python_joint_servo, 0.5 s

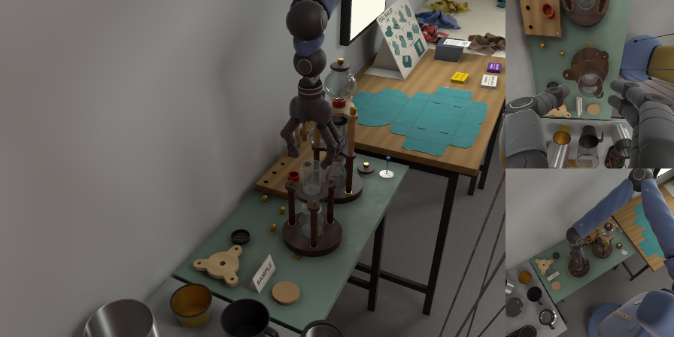R joints 97 17 -116 115 -67 -4 6, 604 12 249, -1 -1 -100, -100 2 1, 68, tips 0 -46 176, 15 44 178, -15 44 178. Torso joints 933. Base. Camera 163 998 946, 44 -70 -56, -87 -50 -7
arm.servo_j([1.686, 0.304, -2.017, 2.001, -1.163, -0.063, 0.109])
arm.gripper.move(0.068)
arm.move_thumb(0.000, -0.046, 0.176)
arm.move_index(0.015, 0.044, 0.178)
arm.move_middle(-0.015, 0.044, 0.178)
torso.move(0.933)
base.move(0.000, 0.000, 0.000)

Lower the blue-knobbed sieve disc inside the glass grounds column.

arm.servo_j([1.692, 0.331, -2.009, 2.067, -1.175, -0.077, 0.185])
arm.gripper.move(0.044)
arm.move_thumb(0.000, -0.033, 0.176)
arm.move_index(0.015, 0.032, 0.178)
arm.move_middle(-0.015, 0.032, 0.178)
